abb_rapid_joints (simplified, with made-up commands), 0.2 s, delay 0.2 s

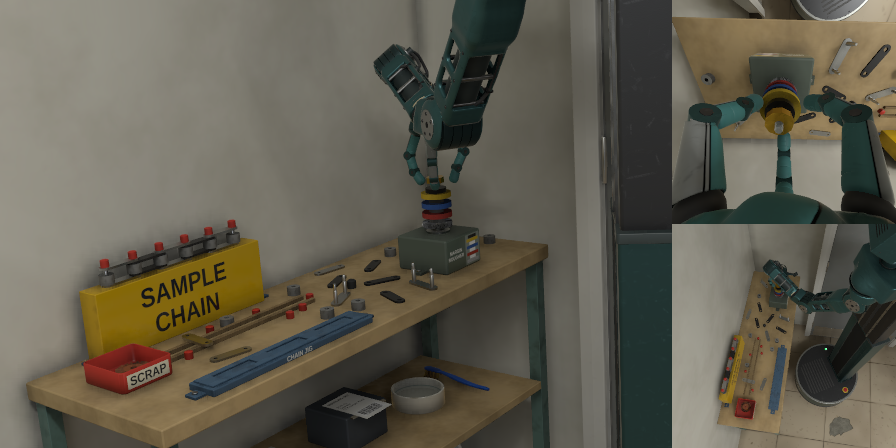R joints 60 33 83 -43 -108 -109, 256 -441 180, 0 0 -100, 84 54 -1, 56, tips 0 -37 152, 30 18 152, -32 18 152. Torso joints 811. Base. Camera -13 1513 571, 23 -94 -23, -97 -22 -8
MoveAbsJ [59.6,33.1,82.7,-42.8,-108.0,-108.9], v10, fine, tool0;
g_MoveTo 55.7;
Set_thumb [0.0,-36.7,151.9];
Set_index [30.4,17.5,152.4];
Set_middle [-31.8,18.3,152.2];
Set_torso [810.8];
Set_base [0.0,0.0,0.0];

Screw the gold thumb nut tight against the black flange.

MoveAbsJ [60.2,28.7,90.9,-42.2,-107.4,-115.5], v200, fine, tool0;
g_MoveTo 70.6;
Set_thumb [0.0,-43.2,151.9];
Set_index [36.8,21.9,152.9];
Set_middle [-37.8,22.3,152.2];
